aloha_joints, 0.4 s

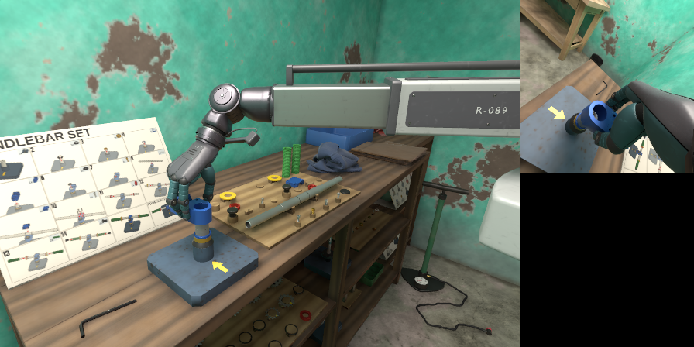R joints -44 88 191 33 -70 -71, 496 571 136, 5 1 -100, -29 96 -1, 38, tips 16 19 122, 24 72 123, 7 72 123, -8 29 63, -17 31 56. Torso joints 687. Base. Camera -53 769 433, 78 -51 -36, -55 -84 2
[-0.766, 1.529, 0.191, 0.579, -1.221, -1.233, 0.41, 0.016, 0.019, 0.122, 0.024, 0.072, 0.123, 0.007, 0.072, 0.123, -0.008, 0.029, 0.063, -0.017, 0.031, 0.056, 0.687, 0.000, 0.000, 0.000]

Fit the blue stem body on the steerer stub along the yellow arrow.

[-0.767, 1.524, 0.191, 0.579, -1.218, -1.238, 0.25, 0.019, 0.050, 0.111, 0.022, 0.054, 0.119, 0.006, 0.056, 0.118, -0.009, 0.029, 0.062, -0.017, 0.031, 0.057, 0.687, 0.000, 0.000, 0.000]
